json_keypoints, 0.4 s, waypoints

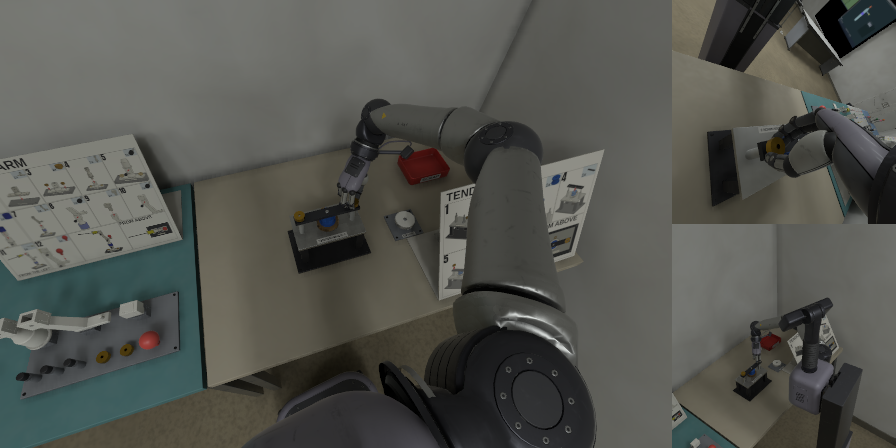R 493 -244 170, 0 0 -100, -52 85 -1, 17, tips 13 24 104, 20 54 105, 5 53 105, -8 34 51. Base. Head -24 57. Camera 115 -30 743, 49 -22 -84, -41 -91 0
{"arm": {"points": [492.0, -243.8, 290.3, 502.3, -260.2, 170.4, 482.8, -228.3, 170.2], "thumb": [13.4, 23.9, 103.9], "index": [19.5, 54.4, 105.5], "middle": [5.3, 53.4, 105.0], "ring": [-8.3, 33.8, 51.4]}, "base": [0.0, 0.0, 0.000], "head": [-0.419, 1.002]}

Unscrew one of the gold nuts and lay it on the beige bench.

{"arm": {"points": [492.7, -244.0, 290.2, 503.5, -243.7, 170.2, 480.7, -244.8, 170.3], "thumb": [13.3, 36.8, 100.0], "index": [18.5, 45.3, 102.4], "middle": [5.4, 46.3, 102.0], "ring": [-8.2, 34.9, 48.3]}, "base": [-0.2, -0.1, 0.000], "head": [-0.419, 0.999]}
